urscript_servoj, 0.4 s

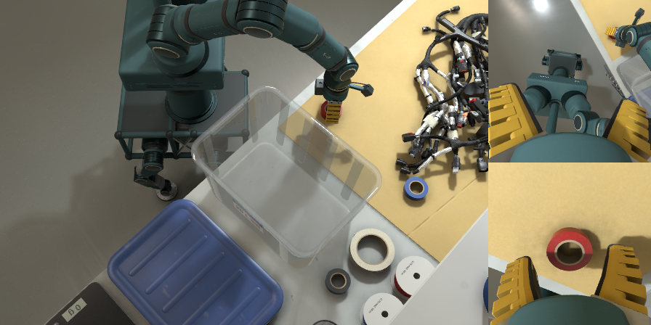R joints 14 35 2 114 -41 33 27, 492 -273 43, 0 0 -100, -8 -100 0, 74. L joints -49 19 -3 73 -13 103 45, 391 -36 530, 0 0 -100, 0 -100 0, 87. Torso joints 128. Camera 275 -1086 1364, -2 43 -90, 100 0 -3
servoj([0.2491, 0.6065, 0.0384, 1.9980, -0.7155, 0.5774, 0.4769]) # right
rq_move(39) # right
servoj([-0.8622, 0.3298, -0.0484, 1.2689, -0.2279, 1.7961, 0.7919]) # left
rq_move(1) # left
set_torso([0.128])

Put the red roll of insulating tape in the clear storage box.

servoj([0.2421, 0.6657, 0.0063, 1.9868, -0.7459, 0.5245, 0.5028]) # right
rq_move(109) # right
